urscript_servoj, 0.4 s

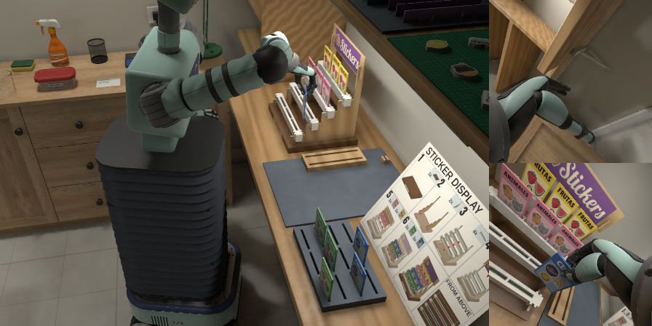R joints 120 30 -90 106 93 -84 121, 446 93 1069, 6 3 -100, 97 23 7, 0, tips 13 34 104, 18 49 106, 3 46 105. L joints -45 51 -49 112 -57 -99 169, 66 377 729, 47 33 -82, -67 -48 -57, 81, tips 13 10 103, 18 -89 104, 3 -90 105. Torso joints 252. Base. Camera 385 -1281 1844, -8 78 -62, 100 9 -1
servoj([2.0937, 0.5271, -1.5677, 1.8531, 1.6206, -1.4578, 2.1064]) # right
rq_move(254) # right
set_thumb([0.013, 0.034, 0.104]) # right
set_index([0.018, 0.049, 0.106]) # right
set_middle([0.003, 0.046, 0.105]) # right
servoj([-0.7876, 0.8886, -0.8473, 1.9485, -0.9890, -1.7346, 2.9440]) # left
rq_move(0) # left
set_thumb([0.013, 0.010, 0.103]) # left
set_index([0.018, -0.089, 0.104]) # left
set_middle([0.003, -0.090, 0.105]) # left
set_torso([0.252])
set_base([0.000, 0.000, 0.0000])

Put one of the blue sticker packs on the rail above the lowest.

servoj([2.1843, 0.2860, -1.5422, 1.6096, 1.7322, -1.5140, 2.1564]) # right
set_thumb([0.012, 0.039, 0.102]) # right
set_index([0.018, 0.047, 0.105]) # right
set_middle([0.004, 0.042, 0.104]) # right
servoj([-0.7881, 0.8882, -0.8481, 1.9504, -0.9899, -1.7358, 2.9424]) # left
set_base([0.000, 0.000, 0.0001])
